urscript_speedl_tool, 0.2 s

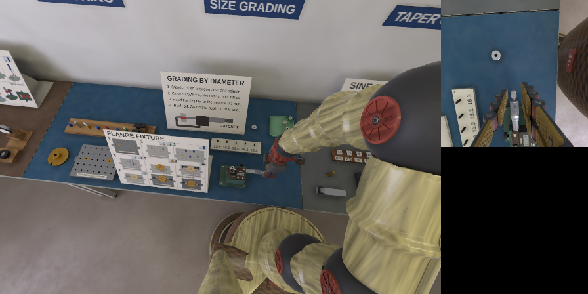R 209 823 260, -1 100 1, -12 1 -99, 26. Camera 937, 0 91 42, 100 0 0

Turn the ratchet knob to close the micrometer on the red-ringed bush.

speedl(in_tool([0.006, 0.006, 0.015, 0.00, 0.00, 0.00]), a=5)
rq_move(204)
